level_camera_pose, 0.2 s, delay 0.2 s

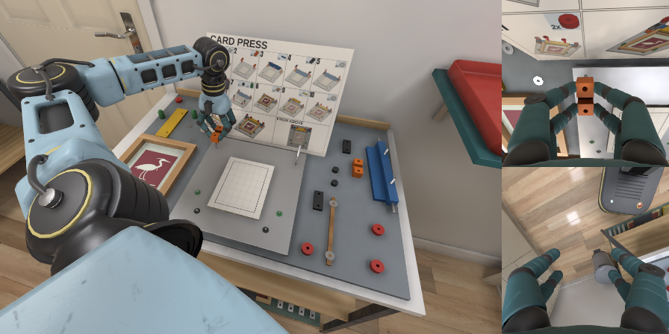R 429 377 -120, -1 100 0, -77 0 64, 70, tips 19 -43 131, 19 43 131, -19 43 131, -19 -43 131. L -101 452 521, -4 100 -3, 95 3 -31, 16, tips 19 16 129, 19 -17 130, -19 -16 131, -19 17 130. Base. Head 47 50. Camera 530, 0 77 64, 100 0 0
R607594220499600500423500564070t500500500i500500500m500500500r500500500 L475613380496600497595503469016t500500500i500500500m500500500r500500500 B500500500 E500500

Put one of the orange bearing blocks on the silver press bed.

R607594220500600500423500564070 L475616380496600497595503469002t500468480i500547461m500547459r500453461
